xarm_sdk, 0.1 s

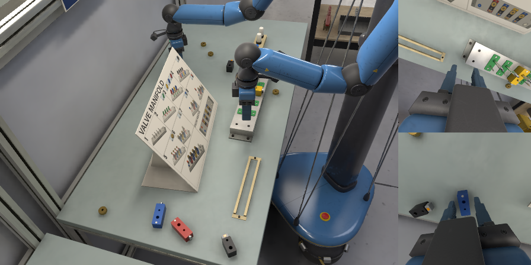R 466 -528 53, 0 1 -100, 22 98 1, 45. L 427 -24 141, 0 0 -100, -50 -86 0, 38. Base. Camera 866 688 953, -24 -64 -73, -90 43 -9
right.set_servo_cartesian([465.7, -528.4, 53.5, 179.6, -0.3, 167.5])
right.set_gripper_position(405)
left.set_servo_cartesian([427.0, -24.0, 140.5, -179.9, -0.2, -30.2])
left.set_gripper_position(341)
base.move(0.0, 0.0, 0.0)

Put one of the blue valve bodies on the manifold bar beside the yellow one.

right.set_servo_cartesian([468.3, -532.8, 49.5, 179.9, 0.0, 165.0])
left.set_servo_cartesian([426.8, -23.5, 140.7, -179.9, -0.2, -30.2])
base.move(0.0, 0.2, 0.0)
